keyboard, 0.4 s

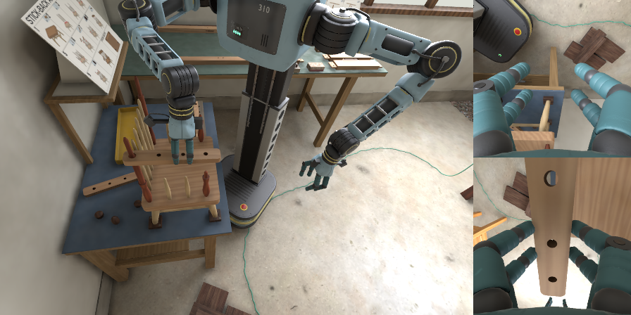R -109 532 436, -4 99 -16, -16 16 97, 36, tips 19 -26 130, 19 26 131, -19 26 131, -19 -26 130. L 344 731 503, -20 98 -4, 18 0 -98, 50, tips 19 33 131, 19 -33 131, -19 -33 131, -19 33 131. Base. Camera 1595, 7 77 63, 100 -9 0

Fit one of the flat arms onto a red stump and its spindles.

R> a1 r3 s1 i2 l1 x15 L> x1
